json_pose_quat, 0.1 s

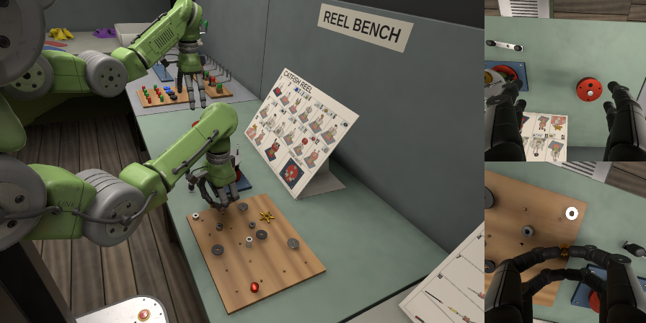R 405 17 36, 0 0 -100, -31 95 0, 7, tips 18 -12 130, 18 11 130, -18 7 128, -18 -6 128. L 444 373 199, 0 0 -100, -1 100 0, 126, tips 18 74 147, 18 -74 147, -18 -74 147, -18 74 147. Base. Camera 191 -527 588, 38 73 -57, 90 -42 6
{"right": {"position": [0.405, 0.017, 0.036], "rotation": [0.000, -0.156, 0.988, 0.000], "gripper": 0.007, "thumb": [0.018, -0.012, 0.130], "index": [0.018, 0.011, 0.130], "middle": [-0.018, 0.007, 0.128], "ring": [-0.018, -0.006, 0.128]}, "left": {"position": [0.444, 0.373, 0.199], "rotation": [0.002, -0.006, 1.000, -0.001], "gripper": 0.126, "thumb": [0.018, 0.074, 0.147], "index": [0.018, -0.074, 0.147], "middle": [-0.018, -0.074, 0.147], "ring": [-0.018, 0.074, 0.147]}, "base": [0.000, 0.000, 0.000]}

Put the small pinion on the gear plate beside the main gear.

{"right": {"position": [0.407, 0.020, 0.077], "rotation": [0.000, -0.165, 0.986, 0.000], "gripper": 0.000, "thumb": [0.018, -0.007, 0.127], "index": [0.018, 0.003, 0.126], "middle": [-0.018, 0.004, 0.126], "ring": [-0.018, -0.003, 0.126]}}
